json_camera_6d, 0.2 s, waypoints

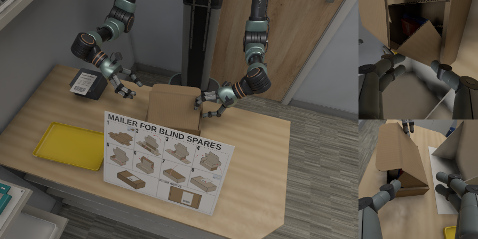R -169 -118 924, 75 62 24, -27 60 -75, 58, tips 0 -38 145, 12 37 146, -12 37 146. L 88 -37 945, -79 42 44, 61 60 52, 42, tips 0 30 145, 12 -29 147, -12 -29 146. Base. Camera 905, 1 -53 -84
{"right": {"position": [-0.169, -0.118, 0.924], "rotation": [0.611, -0.497, -0.616, -0.268, 0.603, -0.751], "gripper": 0.058, "thumb": [0.000, -0.038, 0.145], "index": [0.012, 0.037, 0.146], "middle": [-0.012, 0.037, 0.146]}, "left": {"position": [0.088, -0.037, 0.945], "rotation": [0.045, -0.682, 0.729, 0.608, 0.598, 0.522], "gripper": 0.042, "thumb": [0.000, 0.030, 0.145], "index": [0.012, -0.029, 0.147], "middle": [-0.012, -0.029, 0.146]}, "base": [0.000, 0.000, 0.000]}

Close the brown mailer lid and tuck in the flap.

{"right": {"position": [-0.156, -0.119, 0.924], "rotation": [0.543, -0.411, -0.732, -0.338, 0.692, -0.638], "gripper": 0.063, "thumb": [0.000, -0.041, 0.145], "index": [0.012, 0.039, 0.146], "middle": [-0.012, 0.039, 0.146]}, "left": {"position": [0.089, -0.036, 0.946], "rotation": [0.047, -0.681, 0.731, 0.609, 0.599, 0.520], "gripper": 0.040, "thumb": [0.000, 0.029, 0.146], "index": [0.012, -0.025, 0.146], "middle": [-0.012, -0.029, 0.147]}, "base": [0.000, 0.000, -0.001]}
